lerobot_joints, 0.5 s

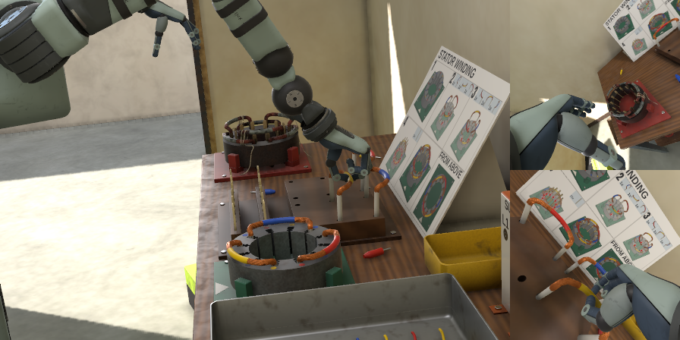R joints 120 15 4 97 13 15 3, 572 -299 94, 0 2 -100, 95 -32 -1, 0, tips 15 28 90, 16 44 91, 5 37 58, -9 34 52. L joints 169 -12 -20 139 -23 4 -7, 424 234 297, 1 0 -100, -100 0 -1, 81, tips 13 10 103, 18 -89 104, 3 -89 105, -11 -90 102. Torso joints 782. Base. Camera -48 -1507 574, 32 89 -31, 92 -37 -10
{"right_j1.pos": 119.6, "right_j2.pos": 15.2, "right_j3.pos": 3.9, "right_j4.pos": 96.8, "right_j5.pos": 12.7, "right_j6.pos": 15.0, "right_j7.pos": 3.0, "right_grip.pos": 0, "right_thumb_x.pos": 14.8, "right_thumb_y.pos": 28.5, "right_thumb_z.pos": 89.8, "right_index_x.pos": 15.9, "right_index_y.pos": 43.9, "right_index_z.pos": 91.0, "right_middle_x.pos": 4.9, "right_middle_y.pos": 37.0, "right_middle_z.pos": 57.8, "right_ring_x.pos": -8.6, "right_ring_y.pos": 33.8, "right_ring_z.pos": 52.1, "left_j1.pos": 168.7, "left_j2.pos": -12.5, "left_j3.pos": -20.4, "left_j4.pos": 138.7, "left_j5.pos": -23.4, "left_j6.pos": 4.1, "left_j7.pos": -6.6, "left_grip.pos": 100, "left_thumb_x.pos": 12.6, "left_thumb_y.pos": 10.3, "left_thumb_z.pos": 103.3, "left_index_x.pos": 17.7, "left_index_y.pos": -89.0, "left_index_z.pos": 104.3, "left_middle_x.pos": 3.3, "left_middle_y.pos": -89.5, "left_middle_z.pos": 105.3, "left_ring_x.pos": -10.5, "left_ring_y.pos": -90.1, "left_ring_z.pos": 102.1, "t1.pos": 782.1, "forward.pos": 0.0, "left.pos": 0.0, "turn_left.pos": 0.0}

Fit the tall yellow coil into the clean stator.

{"right_j1.pos": 131.9, "right_j2.pos": 15.2, "right_j3.pos": 2.9, "right_j4.pos": 101.9, "right_j5.pos": 14.5, "right_j6.pos": 8.2, "right_j7.pos": 2.1, "right_grip.pos": 0, "right_thumb_x.pos": 16.7, "right_thumb_y.pos": 44.0, "right_thumb_z.pos": 81.5, "right_index_x.pos": 19.5, "right_index_y.pos": 30.1, "right_index_z.pos": 81.5, "right_middle_x.pos": 4.9, "right_middle_y.pos": 37.0, "right_middle_z.pos": 54.0, "right_ring_x.pos": -8.6, "right_ring_y.pos": 34.3, "right_ring_z.pos": 48.6, "left_j1.pos": 168.7, "left_j2.pos": -12.5, "left_j3.pos": -20.4, "left_j4.pos": 138.8, "left_j5.pos": -23.4, "left_j6.pos": 4.1, "left_j7.pos": -6.6, "left_grip.pos": 100, "left_thumb_x.pos": 12.6, "left_thumb_y.pos": 10.3, "left_thumb_z.pos": 103.3, "left_index_x.pos": 17.7, "left_index_y.pos": -89.0, "left_index_z.pos": 104.3, "left_middle_x.pos": 3.3, "left_middle_y.pos": -89.5, "left_middle_z.pos": 105.3, "left_ring_x.pos": -10.5, "left_ring_y.pos": -90.1, "left_ring_z.pos": 102.1, "t1.pos": 782.2, "forward.pos": 0.0, "left.pos": 0.0, "turn_left.pos": 0.0}
